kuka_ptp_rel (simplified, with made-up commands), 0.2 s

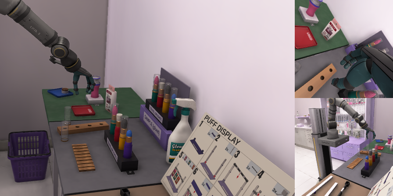R joints 35 18 36 118 16 13 -40, 507 41 169, 1 -1 -100, 93 37 1, 37, tips 13 14 104, 18 64 105, 3 64 106. Torso joints 520. Base. Camera 254 -1316 623, 35 88 -32, 94 -34 9

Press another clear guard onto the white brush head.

PTP_REL {A1 -0.46, A2 2.42, A3 3.05, A4 4.36, A5 0.12, A6 -5.69, A7 -1.73}
GRIP(36.7)
